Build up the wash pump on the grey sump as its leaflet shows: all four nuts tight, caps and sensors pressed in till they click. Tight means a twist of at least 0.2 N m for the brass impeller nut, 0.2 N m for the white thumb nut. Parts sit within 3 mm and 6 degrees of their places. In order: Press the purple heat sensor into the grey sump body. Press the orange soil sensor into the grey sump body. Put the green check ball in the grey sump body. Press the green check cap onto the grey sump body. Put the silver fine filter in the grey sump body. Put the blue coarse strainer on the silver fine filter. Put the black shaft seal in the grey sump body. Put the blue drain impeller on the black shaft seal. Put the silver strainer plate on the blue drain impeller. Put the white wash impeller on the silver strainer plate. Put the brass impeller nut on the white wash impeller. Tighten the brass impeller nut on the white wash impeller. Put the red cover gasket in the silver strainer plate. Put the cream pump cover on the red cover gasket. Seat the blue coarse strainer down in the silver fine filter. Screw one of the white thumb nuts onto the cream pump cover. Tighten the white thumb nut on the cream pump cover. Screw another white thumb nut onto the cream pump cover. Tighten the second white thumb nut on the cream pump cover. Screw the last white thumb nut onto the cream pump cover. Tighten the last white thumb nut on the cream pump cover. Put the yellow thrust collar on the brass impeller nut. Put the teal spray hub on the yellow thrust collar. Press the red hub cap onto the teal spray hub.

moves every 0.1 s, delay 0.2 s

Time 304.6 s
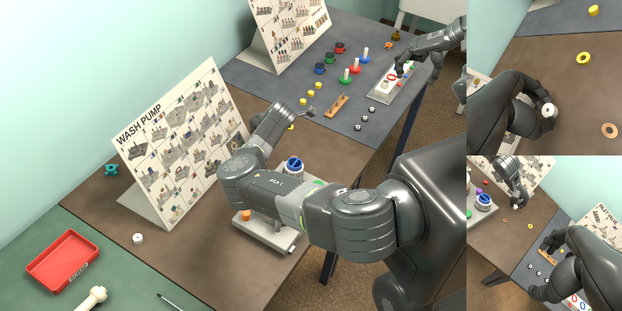C547 R622697508500600500410500544062t515509624i524585626m506585625r490540566l478539560e710681473 L530767518500600500530500405017t515470624i524436626m507439625r490459557l478459552e509703422

Lr499499499
Lt501488497i499508498r499499499
L499499499
Lr500499499
hold
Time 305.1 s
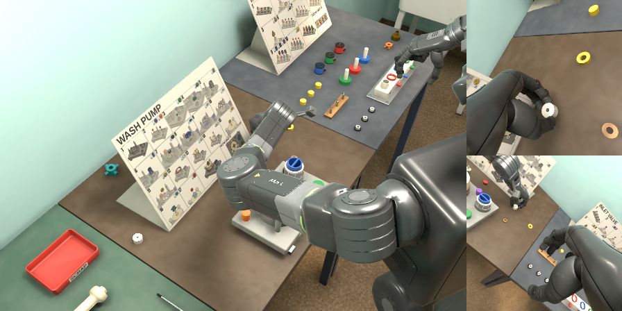C547 R622697508500600500410500544062t515509624i524585626m506585625r490540566l478539560e710681473 L530767518500600500530500405017t515470624i524437626m506439625r490458556l478458551e509703422

L500491499
L500479498e493489501
L497470489500503500500e482485493
L495468474500508500500e470486480
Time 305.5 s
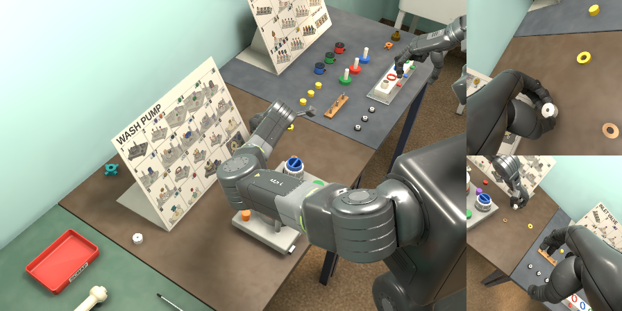C547 R622697508500600500410500544062t515509624i524585626m506585625r490540566l478539560e710681473 L530765518500600500530500405017t515470624i524437626m506439625r490457556l478458551e508701422

L492471461500511500500e463488468
L491474454500513499500
L490478451500514499500
L491480451500514498500
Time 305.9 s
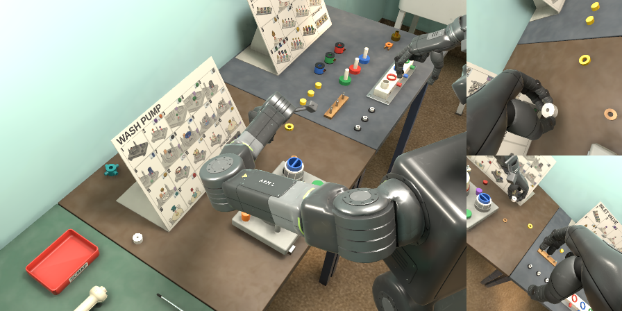C547 R622697508500600500410500544062t515509624i524585626m506585625r490540566l478539560e710681473 L528753507500600500519501402017t515470624i524437626m506439625r490457556l478458551e494696411

L491481451499514498500
L491481451499514499500
L491481451499514499500
L491482453500513499500
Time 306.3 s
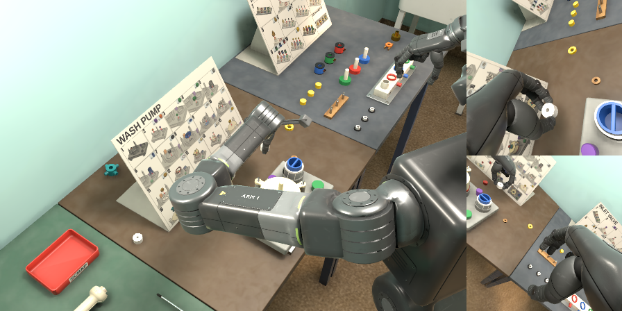C547 R622697508500600500410500544062t515509624i524585626m506585625r490540566l478539560e710681473 L525745488501600501500501400017t515470624i524437626m506439625r490457556l478458551e483691393

L492485457500512499500e486480461
L493489462499511499500
L495496472499508499500
L497505482
